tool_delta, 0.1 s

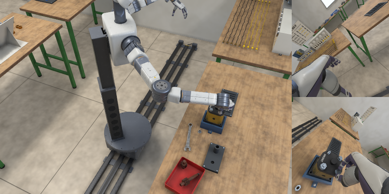R 413 1190 992, -1 100 -1, 58 1 82, 3, tips 15 34 124, 16 61 125, 6 44 69, -9 40 61, -21 39 55. L 254 1155 2055, 0 100 0, -92 0 39, 96, tips 15 10 123, 21 -103 125, 4 -104 126, -13 -104 122, -29 -103 103. Base. Camera 1372, -2 73 69, 100 3 0

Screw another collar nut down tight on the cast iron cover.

R500499500499501549497t502513496i501487496m500500497r500500497l500500498 L500500500500500500500t500500500i500500500m500500500r500500500l500500500 B500500500
